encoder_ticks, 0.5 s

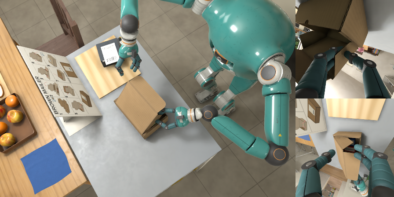R joints 125 73 -64 101 -83 85 53, 580 -151 992, 34 22 -91, -93 -7 -36, 47, tips 0 -33 146, 12 31 147, -12 31 147. L joints 77 73 -48 131 -158 46 173, 584 90 888, 78 -52 -34, 43 85 -31, 0, tips 0 6 144, 12 -8 147, -12 -10 146. Torso joints 326. Base. Camera 727 392 2018, -13 -34 -93, -83 55 -8
3473,2878,1318,3200,1103,3011,2656,47,0,-33,146,12,31,147,-12,31,147,2922,2878,1505,3537,249,2570,4018,0,0,6,144,12,-8,147,-12,-10,146,326,0,0,2048

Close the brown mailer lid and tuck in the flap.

3598,2535,1199,2772,1216,3246,2585,47,0,-33,146,12,31,147,-12,31,147,2923,2878,1500,3530,259,2561,4014,0,0,-2,141,12,9,137,-12,7,138,327,0,0,2048
